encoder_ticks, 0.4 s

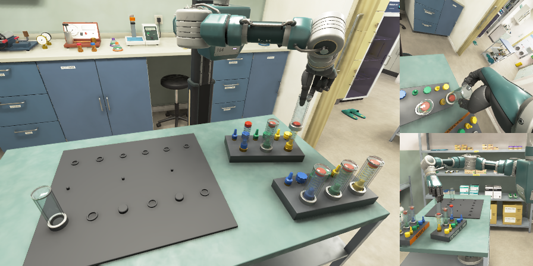R joints 97 24 -92 66 131 -82 -75, 573 5 232, 0 1 -100, -43 90 1, 28, tips 15 25 124, 24 68 126, 6 67 125, -10 42 56, -22 42 51. Torso joints 731. Base. Camera 952 -562 501, -72 39 -57, 45 89 4
3152,2318,998,2800,3542,1115,1195,28,15,25,124,24,68,126,6,67,125,-10,42,56,-22,42,51,731,0,0,2048

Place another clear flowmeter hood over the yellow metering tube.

3097,2321,972,2807,3523,1168,1157,13,17,47,118,22,56,122,6,58,121,-11,43,56,-22,42,51,729,0,0,2048
